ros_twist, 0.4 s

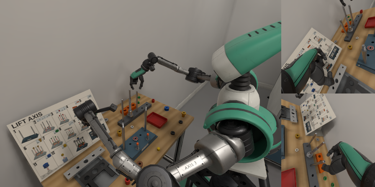R 602 -136 989, -1 -2 -100, 84 54 -2, 18, tips 15 24 124, 15 70 125, 7 44 74, -10 40 66, -21 39 60. L 601 277 963, 0 -1 -100, -71 71 -1, 27, tips 16 -18 106, 16 -76 107, 6 -44 74, -10 -41 66, -21 -39 60. Base. Camera 160 678 1498, 39 -77 -51, -89 -46 1

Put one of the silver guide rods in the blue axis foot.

right_twist: {linear: {x: 0.000, y: -0.001, z: -0.009}, angular: {x: 0.01, y: 0.00, z: 0.00}}
right_gripper: {position: 0.016}
right_thumb: {thumb_x: 0.000, thumb_y: 0.006, thumb_z: 0.000}
right_index: {index_x: 0.000, index_y: -0.006, index_z: 0.000}
right_middle: {middle_x: 0.000, middle_y: 0.000, middle_z: 0.000}
right_ring: {ring_x: 0.000, ring_y: 0.000, ring_z: 0.000}
right_little: {little_x: 0.000, little_y: 0.000, little_z: 0.000}
left_twist: {linear: {x: 0.000, y: 0.000, z: 0.000}, angular: {x: 0.00, y: 0.00, z: 0.00}}
left_gripper: {position: 0.028}
left_thumb: {thumb_x: 0.000, thumb_y: 0.000, thumb_z: 0.000}
left_index: {index_x: 0.000, index_y: 0.000, index_z: 0.000}
left_middle: {middle_x: 0.000, middle_y: 0.000, middle_z: 0.000}
left_ring: {ring_x: 0.000, ring_y: 0.000, ring_z: 0.000}
left_little: {little_x: 0.000, little_y: 0.000, little_z: 0.000}
cmd_vel: {linear: {x: 0.000, y: 0.000}, angular: {z: 0.000}}
